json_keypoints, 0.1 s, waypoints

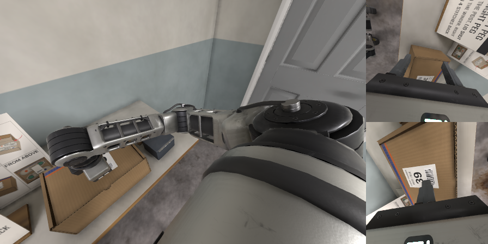R 434 -25 163, 41 -2 -91, -91 4 -41, 0. L 377 199 234, 37 -8 -93, 93 9 36, 78. Base. Head -48 44. Camera 95 -62 551, 48 -54 -69, -75 -67 0
{"right": {"points": [385.4, -23.2, 272.5, 443.4, -25.8, 167.0, 425.2, -24.9, 158.9]}, "left": {"points": [333.0, 207.8, 345.0, 422.7, 203.1, 251.4, 331.4, 194.5, 216.0]}, "base": [0.0, 0.0, 0.000], "head": [-0.842, 0.760]}

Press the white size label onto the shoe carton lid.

{"right": {"points": [393.7, -23.7, 262.4, 447.8, -26.1, 154.8, 429.2, -25.2, 147.3]}, "left": {"points": [334.2, 207.7, 345.1, 423.1, 202.6, 250.7, 331.3, 195.0, 216.0]}, "base": [0.1, 0.0, 0.000], "head": [-0.840, 0.760]}
